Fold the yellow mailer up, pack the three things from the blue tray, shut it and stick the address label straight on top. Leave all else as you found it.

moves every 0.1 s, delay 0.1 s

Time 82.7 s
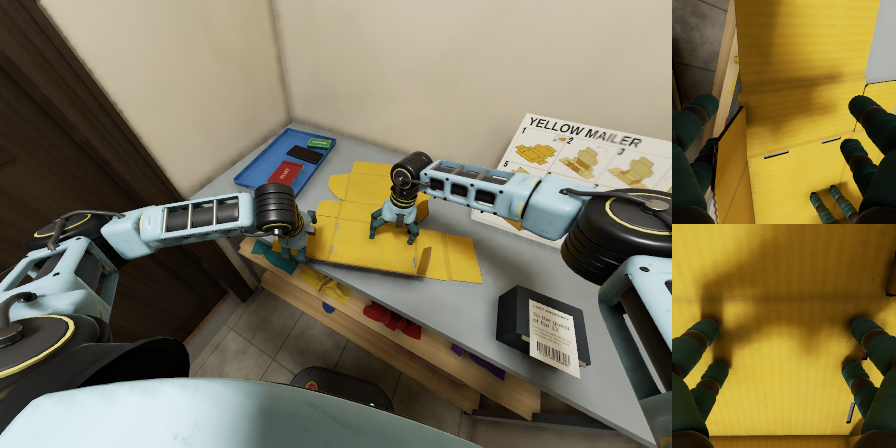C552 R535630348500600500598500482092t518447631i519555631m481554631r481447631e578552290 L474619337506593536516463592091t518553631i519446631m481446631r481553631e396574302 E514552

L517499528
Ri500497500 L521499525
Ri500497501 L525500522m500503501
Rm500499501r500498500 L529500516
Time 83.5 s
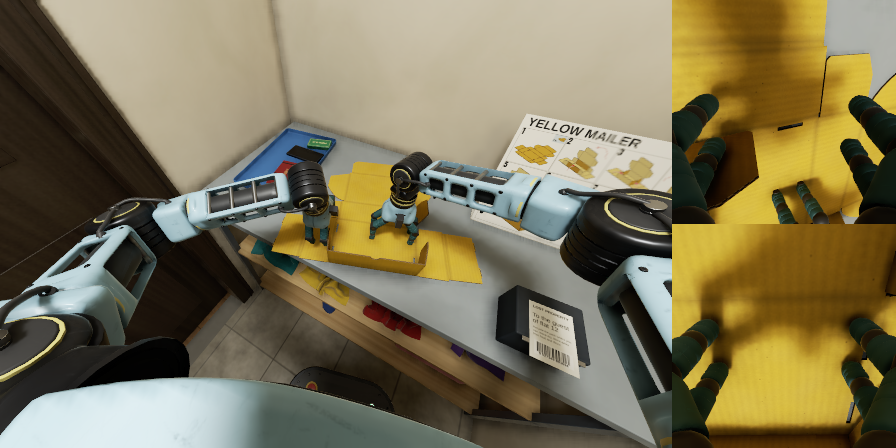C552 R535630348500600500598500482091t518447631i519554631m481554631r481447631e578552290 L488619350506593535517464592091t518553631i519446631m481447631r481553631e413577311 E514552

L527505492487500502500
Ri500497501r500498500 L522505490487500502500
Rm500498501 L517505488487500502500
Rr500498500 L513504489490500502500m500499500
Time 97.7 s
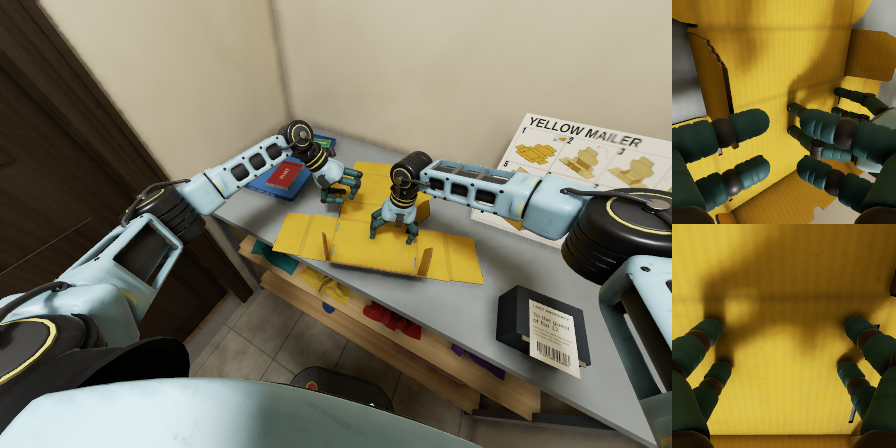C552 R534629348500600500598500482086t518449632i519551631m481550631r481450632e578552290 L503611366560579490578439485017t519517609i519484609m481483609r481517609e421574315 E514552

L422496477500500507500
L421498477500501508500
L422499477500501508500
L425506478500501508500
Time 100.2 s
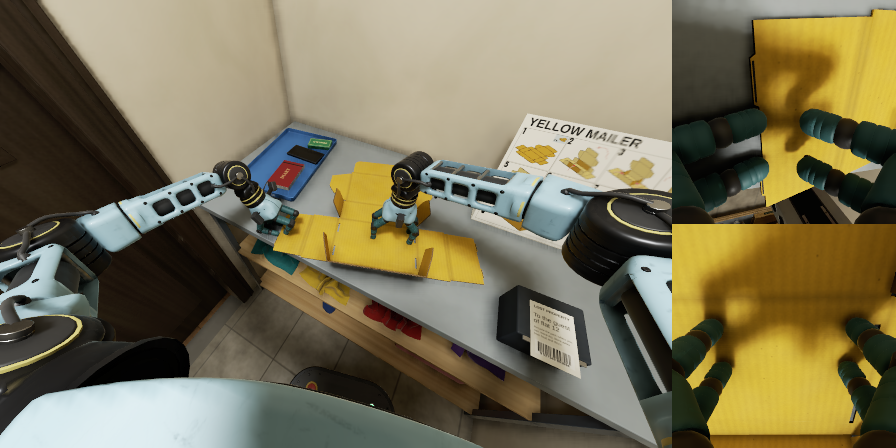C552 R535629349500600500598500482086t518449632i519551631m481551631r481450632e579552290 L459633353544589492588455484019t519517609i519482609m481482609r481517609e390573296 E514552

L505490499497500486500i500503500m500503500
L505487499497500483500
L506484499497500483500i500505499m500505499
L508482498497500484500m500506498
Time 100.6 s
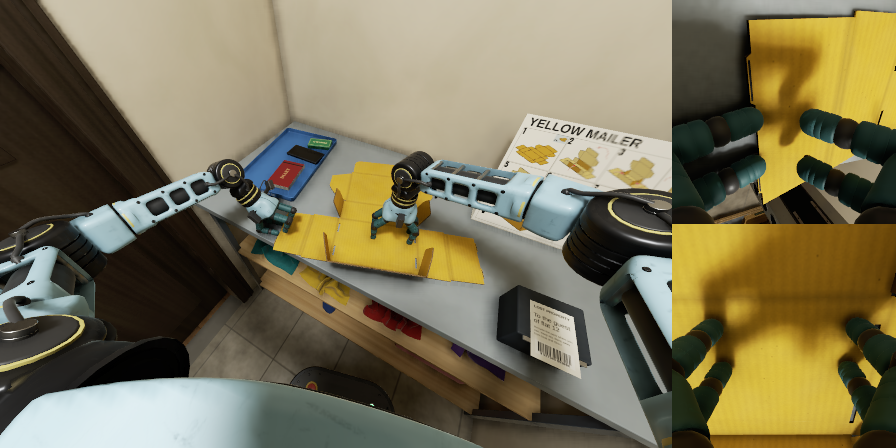C552 R535629349500600500598500482087t518449632i519552631m481552631r481450632e579552289 L459630353556582490581443485020t519517609i519480610m481480611r481517609e389573294 E514552

L511480498i500506498
L513479497i500503499m500506498
L517479497i500500499
L517480497500500498500i500498500m500505499e501494504
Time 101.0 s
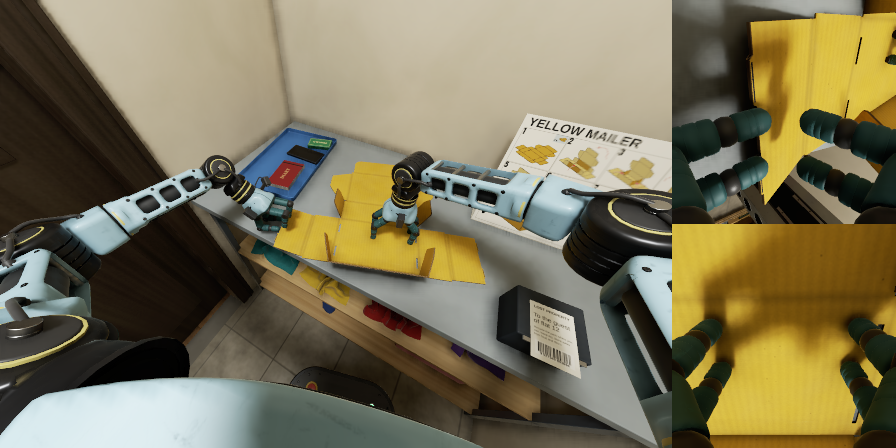C552 R535629349499600500598501482088t518449632i519553631m481553631r481450632e579552290 L461624352565575488574434486016t519517609i519485609m481483608r481517609e388572294 E514552

L504483499m500500501
L490488502500500500500m500498501
L486498502501500506500m500497501
L488505502502500512500
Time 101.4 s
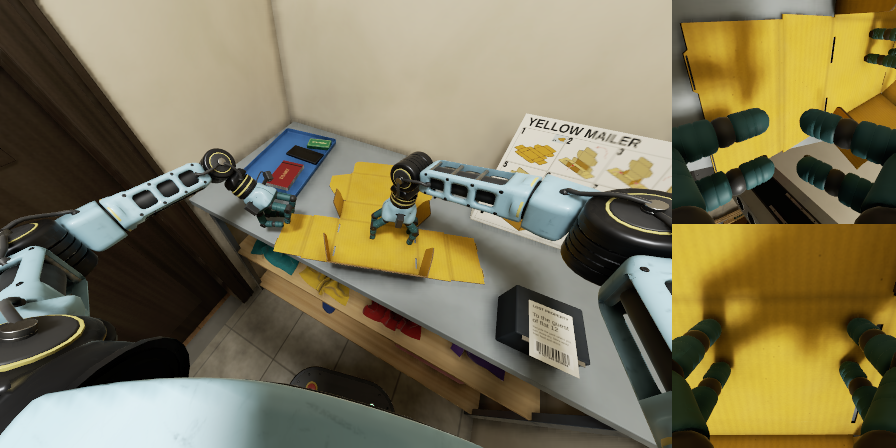C552 R535630349500600500598500482088t518448632i519552631m481552631r481449632e578552290 L462619352565575488573434486017t519517609i519483609m481485609r481517609e387570294 E514552

L493507501502500512500
hold
hold
hold
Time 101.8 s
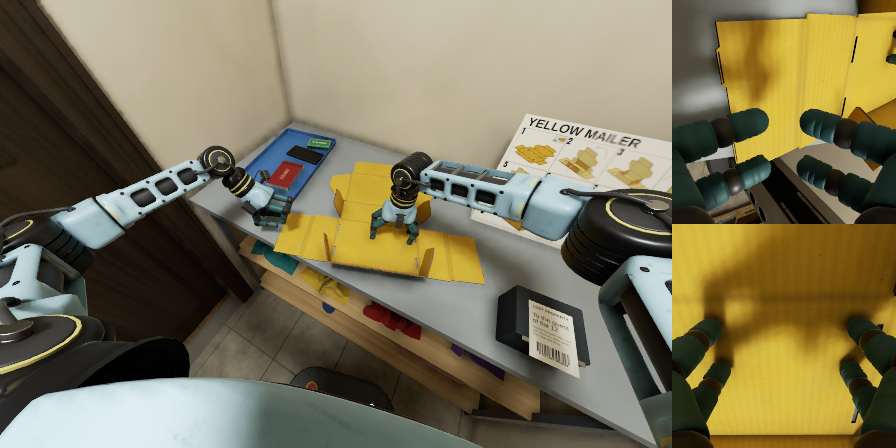C552 R535630349500600500598500482088t518448632i519552631m481552631r481449632e578552290 L459621353557581489580442485017t519517609i519483609m481483609r481517609e387569294 E514552

hold
hold
L499518500502500508500
L497534499503500514500
L498539499503500514500
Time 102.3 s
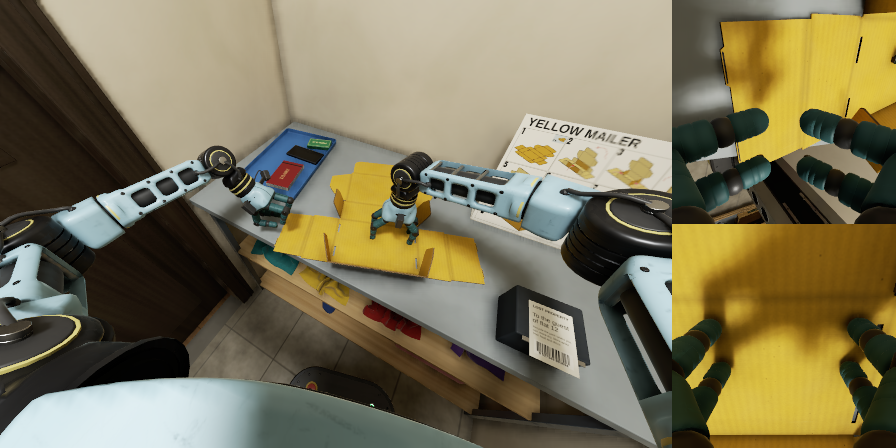C552 R535630349500600500598500482088t518448632i519553631m481552631r481449632e579552290 L459622353556582490581443485017t519517609i519483609m481483609r481517609e387569295 E514552

L499532499
L502520500501500505500
L504511499
L508505498
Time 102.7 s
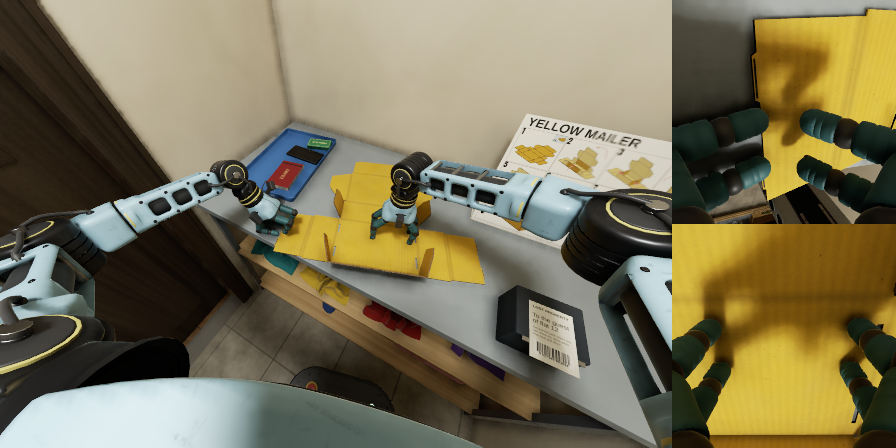C552 R535630349500600500598500482088t518448632i519553631m481552631r481449632e579552290 L458633353545589491587454484017t519517609i519483609m481483609r481517609e389572296 E514552

L510502498
L510500498
L509498498500500499500
L508496498499500495500i500502501
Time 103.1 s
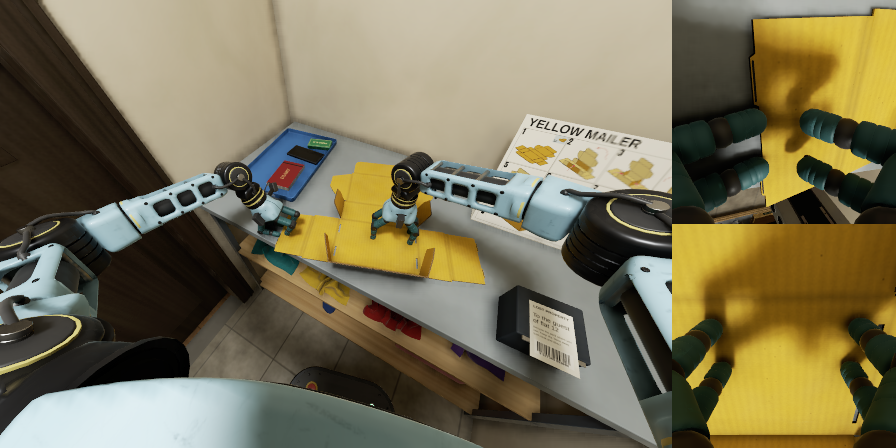C552 R535630349499600500598501482088t518449632i519553631m481553631r481450632e579552290 L459634353544589492588455484019t519517609i519482609m481482609r481517609e390573297 E514552

L507494498498500490500
L506491498497500486500i500505500m500504500
L506488499497500483500m500506499
L507484499497500483500i500507498
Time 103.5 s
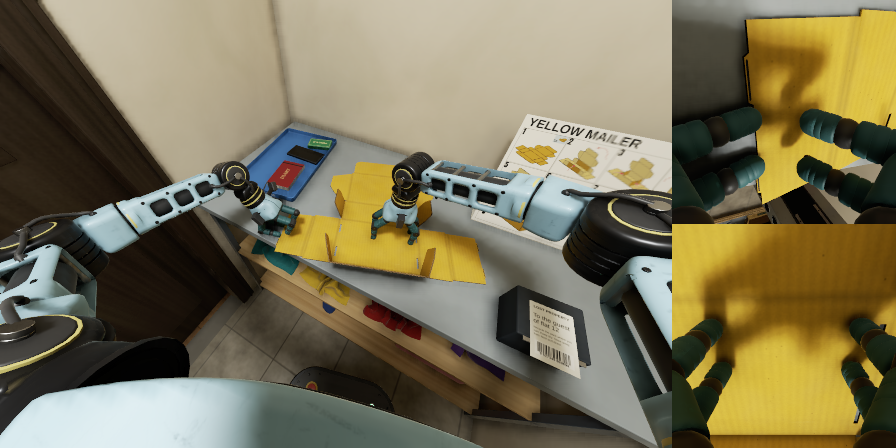C552 R535630349499600500598501482089t518449632i519554631m481554631r481450632e579552289 L460632352550586491585449485022t519517609i519479611m481479611r481517609e390573296 E514552

L508482499497500484500i500508497m500507497
L511481498498501488500i500508497m500504498
L514480498i500509497m500500499
L517480497i500509497m500498500
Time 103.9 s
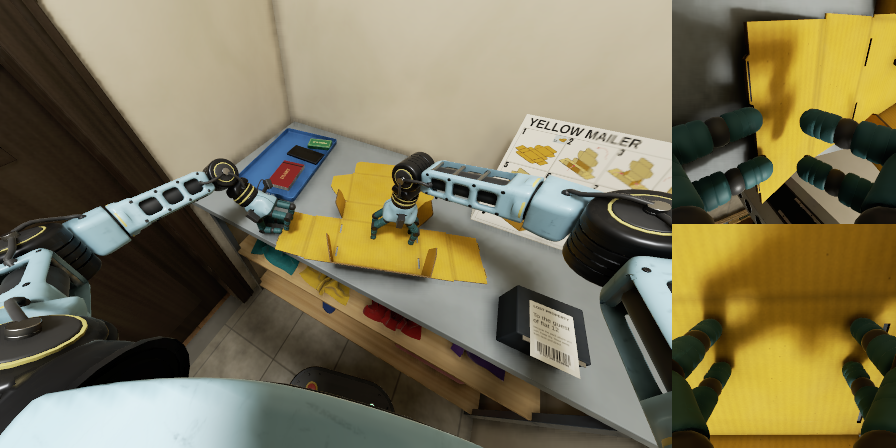C552 R535630349499600500598501482090t518448632i519554631m481554631r481449632e580552289 L461626352564576489575435487020t519517609i519481609m481485609r481517609e388572294 E514552

L518481497i500508499
L509485498
L497490500500501500500i500505502m500496503
L486497502501500506500i500498502m500498501
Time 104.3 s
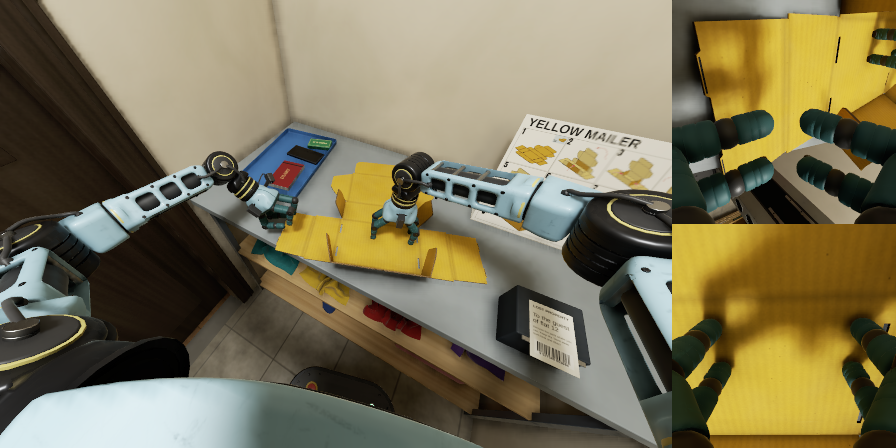C552 R535630349499600500598501482090t518448632i519554631m481554631r481449632e579552290 L465621352566575488573433487013t519517609i519488607m481485608r481517609e388572294 E514552

L484503502502500512500i500495501
Ri500498501 L490505502502500512500i500495501
hold
Rm500497501
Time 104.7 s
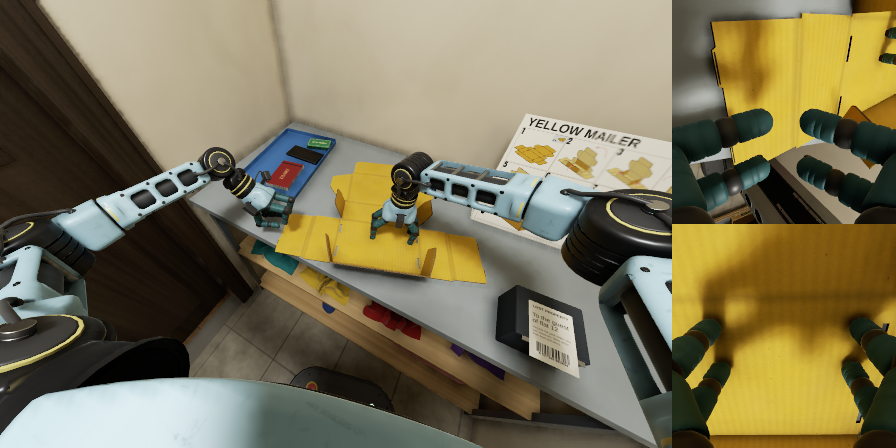C552 R535630349499600500598501482090t518448632i519554631m481554631r481449631e579552290 L460621352558581489579441486016t519517609i519485609m481483609r481517609e387570294 E514552

Rt500501500i500497501r500501500
Ri500496501m500496501
Ri500495501m500495501
Ri500496500m500496500 L500503499500500501500
Ri500497500m500497500 L499517499501500508500
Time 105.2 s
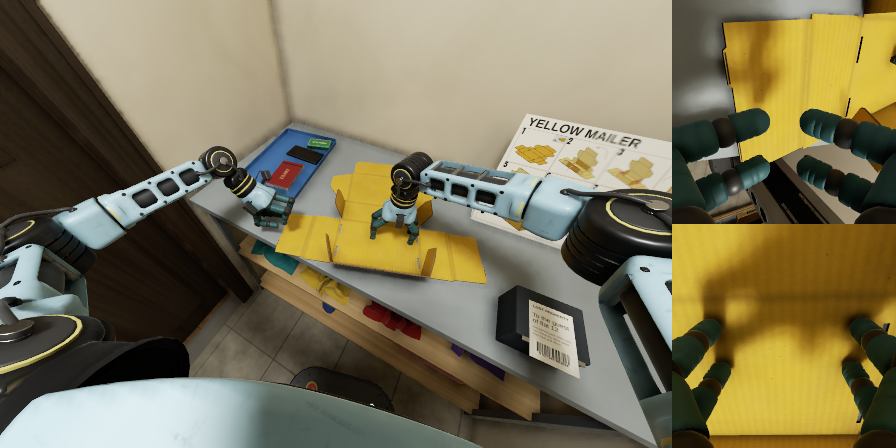C552 R535630349500600500598500482090t518448631i519554631m481554631r481449631e579552290 L460621352556582490581443485017t519517609i519484609m481483609r481517609e387570294 E514552

Rr500499500 L499533499502500514500
Rt500499500 L499537499503499514500
Rm500498501 L500532499
Ri500498501 L502520499
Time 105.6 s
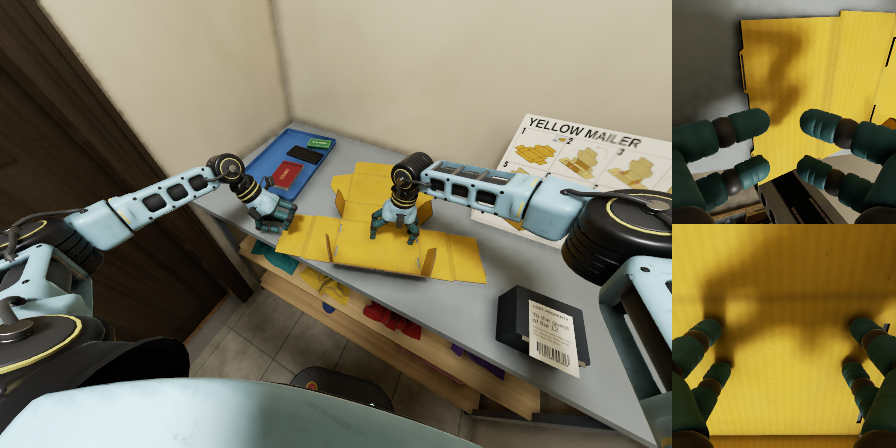C552 R535630348499600500598501482090t518448631i519554631m481554631r481449631e579552290 L459630352547588491587453485017t519517609i519484609m481483609r481517609e389572296 E514552

L504512499
L508505498
L510502498500500500500
L511500498m500500501
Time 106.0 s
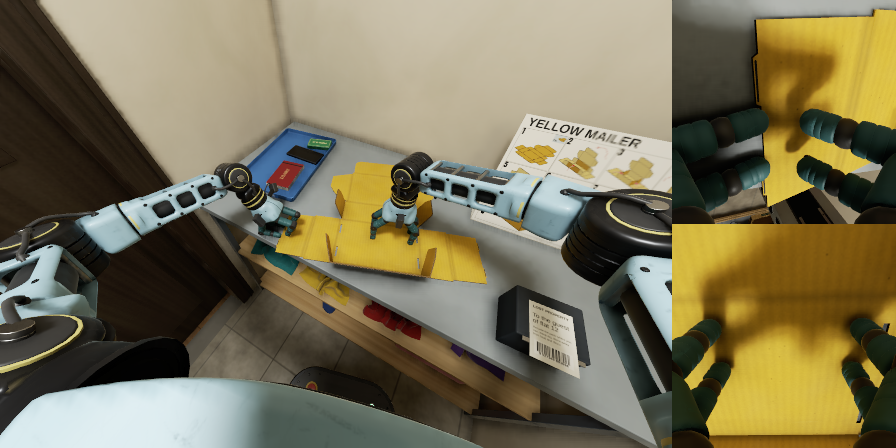C552 R535630349500600500598500482090t518448631i519554631m481554631r481449631e579552290 L460634352544589493588455485018t519517609i519483608m481483608r481517609e390573296 E514552

L510498498499501499500i500501501m500501501
L509496498499501495500m500502501
L508494498498501491500
L507492498497500486500i500505499m500505499
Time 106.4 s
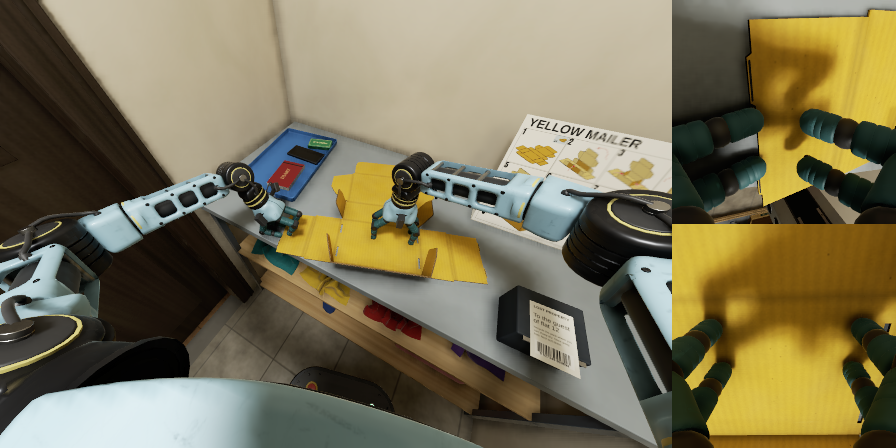C552 R535630349499600500598501482090t518449631i519555631m481555631r481450631e580552290 L461633352545589492588454485021t519517609i519480610m481480610r481517609e391573297 E514552

L506488499497500483500i500506499m500506499
L506484499497500482500i500507498m500507498
L508482499498500484500i500507498m500507498
L511481498498501488500i500507498
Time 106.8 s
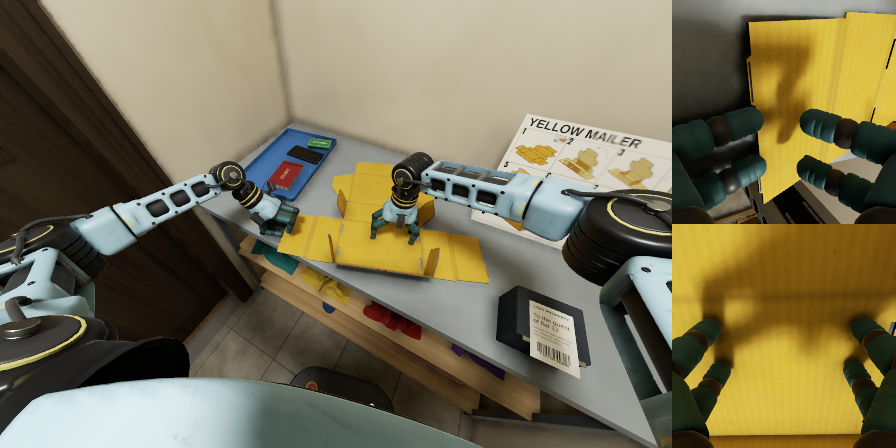C552 R535630348500600500598501482092t518448631i519555631m481555631r481449631e579552289 L462630352558581490580441486020t519517609i519480610m481481610r481517609e389573294 E514552

L514480498i500507498m500502499
L517480497499501496500m500498500
L518482497
L508486498m500496501
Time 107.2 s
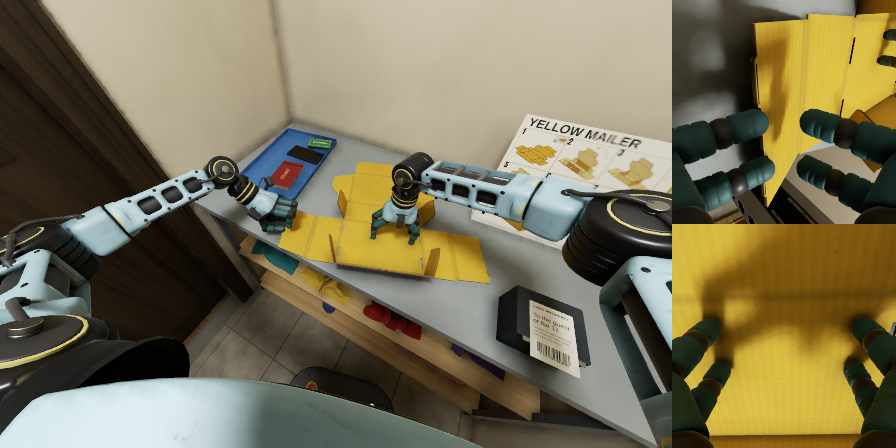C552 R535630349499600500598501482092t518448631i519556631m481555631r481449631e580552290 L464624351565575489574434488017t519517609i519484607m481486608r481517609e388572294 E514552

L496491500500501500500i500504502
L488497502501501506500i500500502
L485501502502501512500i500497501m500499501
L489503502502500512500i500496501
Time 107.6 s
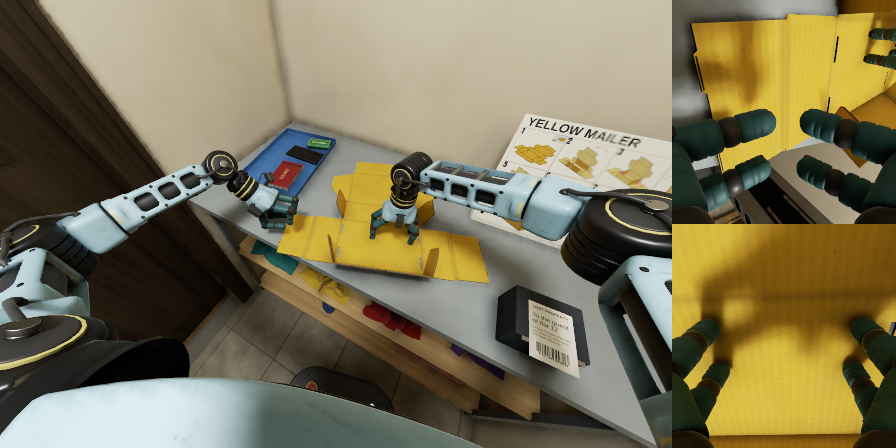C552 R535630348500600500598500482092t518447631i519555631m481555631r481448631e578552290 L464620351565575489574434487013t519517609i519487608m481483609r481517609e387571294 E514552

L495503501
hold
hold
L500500500
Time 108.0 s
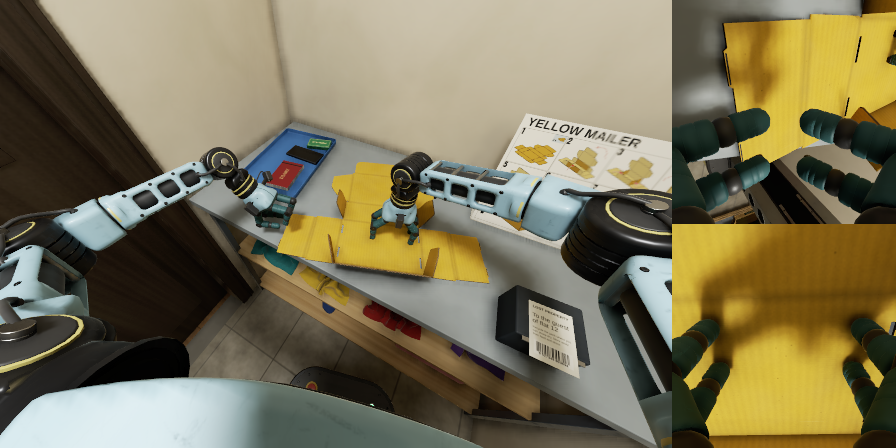C552 R535630348500600500598500482092t518447631i519555631m481555631r481448631e578552290 L461621352557582490581442486017t519517609i519484609m481483609r481517609e387570294 E514552

hold
L500501500t500504500i500495500m500496500r500504500
L501511499501500503500
L502522499501500507500
L502531498502500510500i500499500
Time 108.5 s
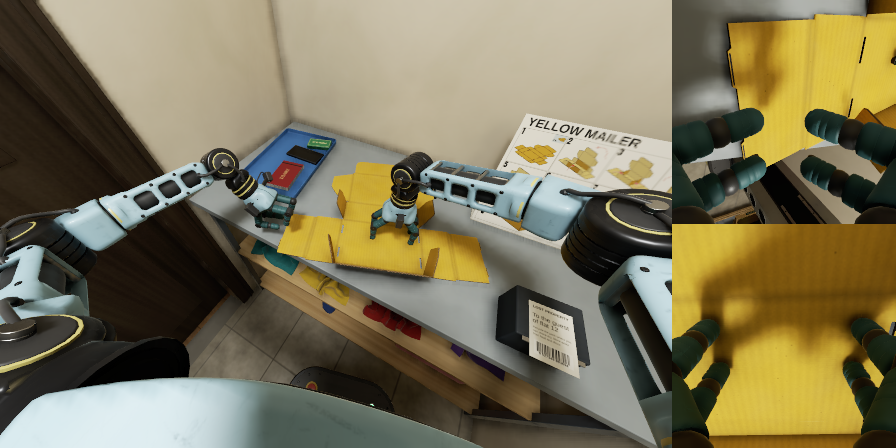C552 R535630349500600500598500482092t518447631i519555631m481555631r481448631e578552290 L461623352555583490581444486024t519520609i519480609m481480609r481520609e387570294 E514552

L503533498502500510500
L504526498501499508500
L505517498
L506508498500499501500
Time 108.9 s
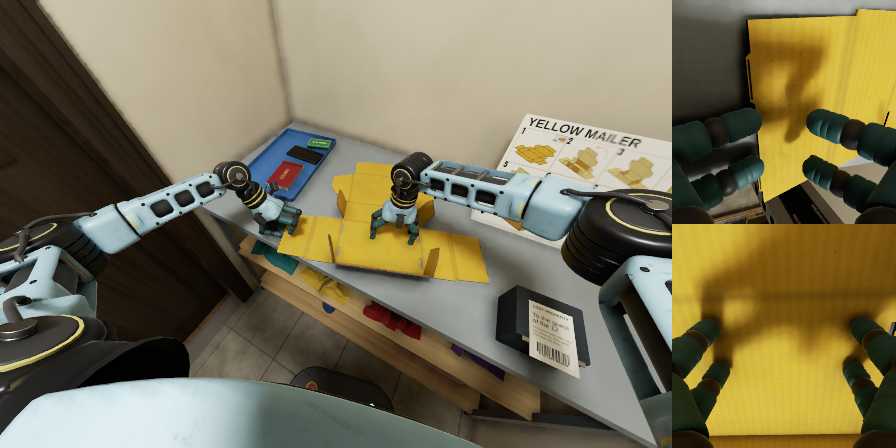C552 R535630348500600500598500482092t518447631i519555631m481555631r481449631e578552290 L462633351547588492587452486025t519521609i519479609m481479609r481521609e390573296 E514552

L507503498500500498500
L507497498499500493500
L506492499498501488500
L506488499498500486500m500501500e495497496
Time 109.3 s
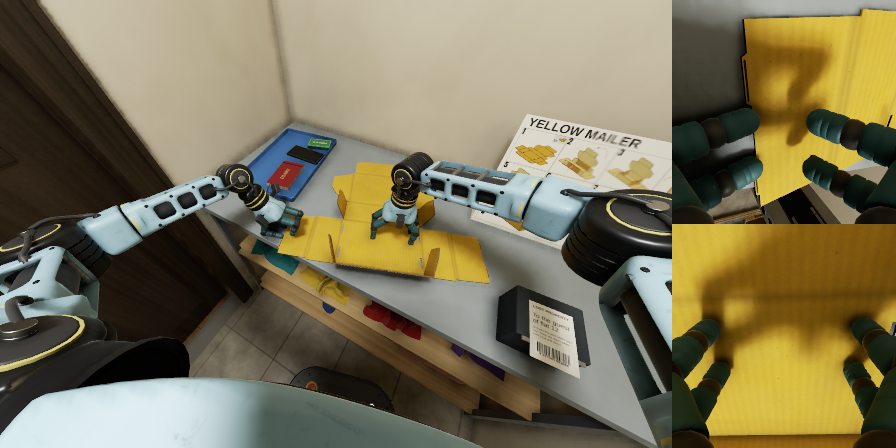C552 R535630349499600500598501482092t518448631i519556631m481555631r481449631e579552290 L463632351551586491585448486028t519521609i519477610m481477610r481521609e390574295 E514552

L506485499498500487500m500503499
L507481499499500489500i500505499m500505499
L510479498499501491500
L515477497i500506498m500506498
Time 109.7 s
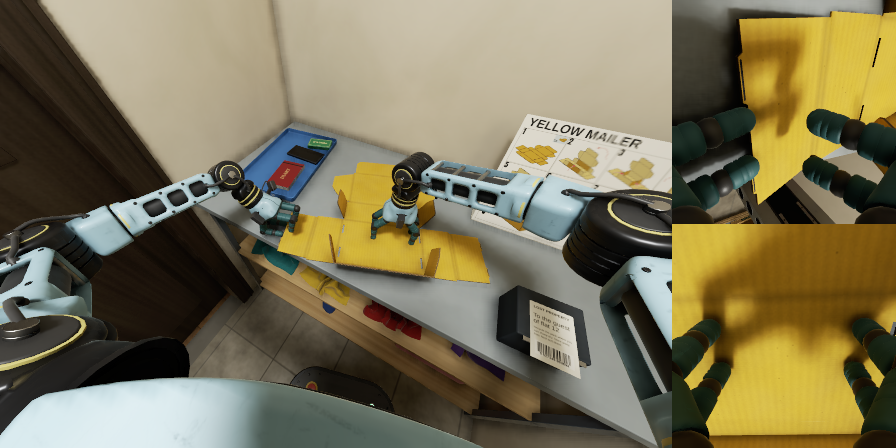C552 R535630349499600500598501482092t518448631i519556631m481556631r481449631e580552289 L463628351560580490578439487029t519521609i519476610m481476610r481521609e388572294 E514552

L520475496499501498500i500507498m500507498
L527475495500500501500m500506499
L534474494500500504500i500505500
L541474493501501507500i500504502
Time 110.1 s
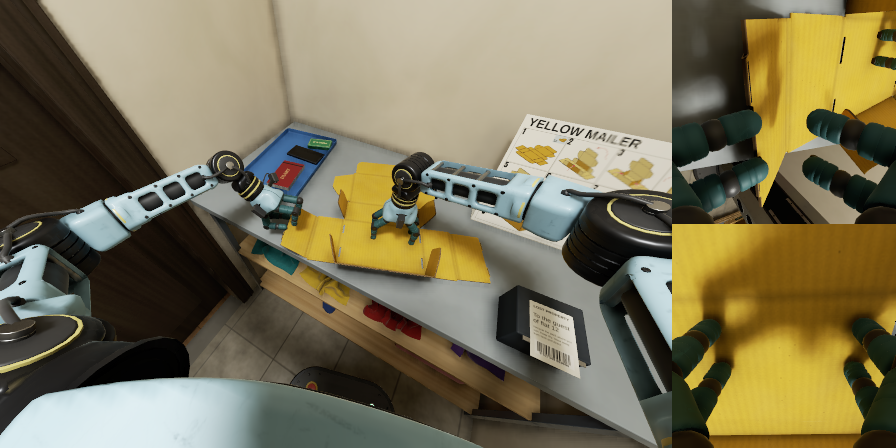C552 R535630349499600500598501482091t518448631i519556631m481555631r481450631e579552290 L468620350561579490578438487024t519521609i519480606m481483607r481521609e388571295 E514552

L546474492501501509500i500502503m500498502
L548470492501501509500i500498502m500497502
L548467491501500507500i500497501m500496501
L551470491501500505500
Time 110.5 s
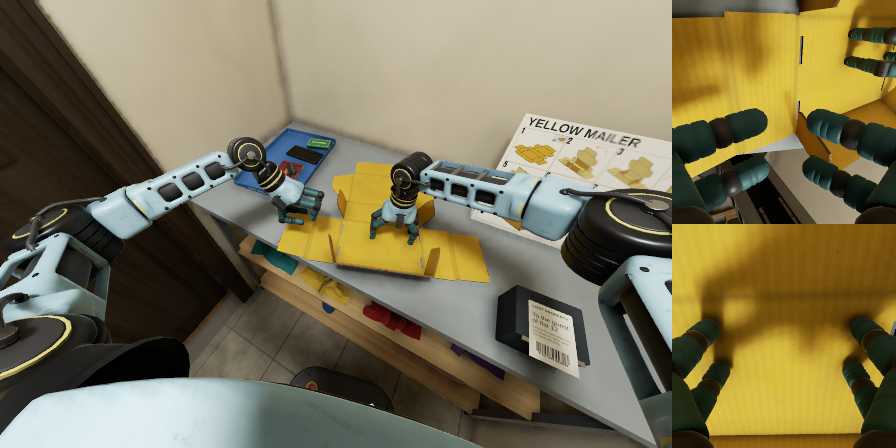C552 R535630348500600500598500482092t518447631i519555631m481555631r481449631e578552290 L483610348553584491583446486023t519521609i519481609m481481609r481521609e396571303 E514552

L553475491501500504500i500498500
L554484491501500503500
L553493491i500499500
L549503491
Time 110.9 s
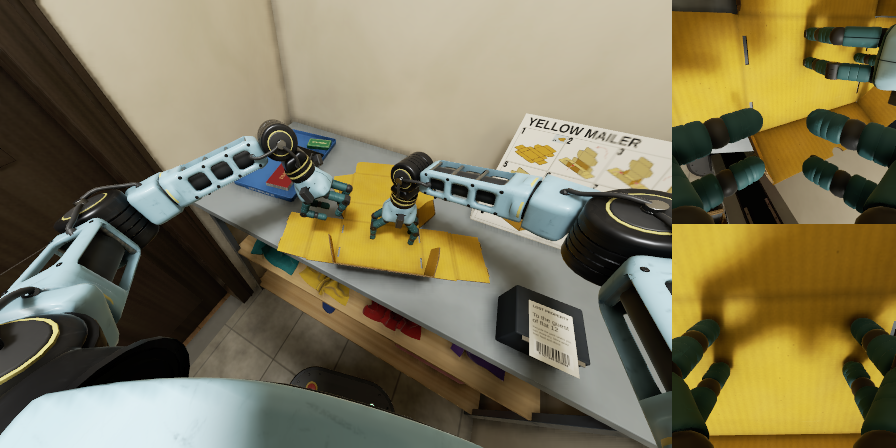C552 R535630348500600500598500482092t518447631i519555631m481555631r481449631e578552290 L497605345550586491585450486025t519521609i519480609m481479609r481521609e404571309 E514552

L543507492501500502500
L528495495502500509500
L514476497504500518500
L502459500505500526500
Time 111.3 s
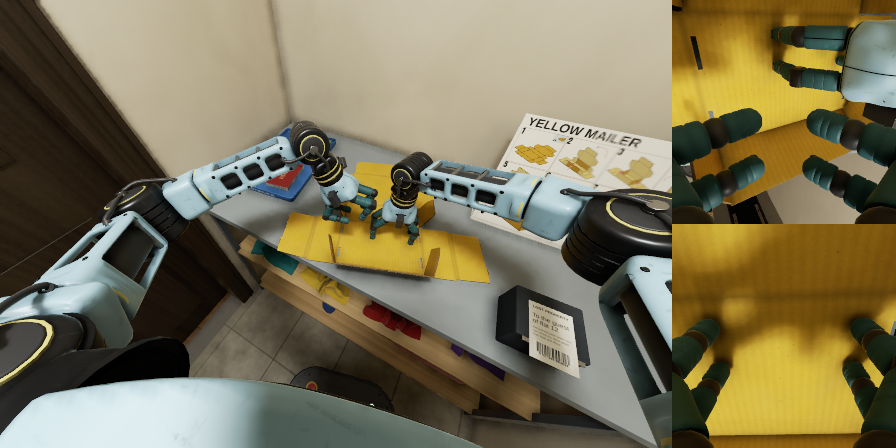C552 R535630348500600500598500482092t518447631i519555631m481555631r481449631e578552290 L509605343545589492588454485025t519521609i519479609m481479609r481521609e415572314 E514552

L498452498505500530500
L498455490506500532500e547451517
R500503498 L500463482506500532500e545450512
R502485498 L501476483505500524500e534461507
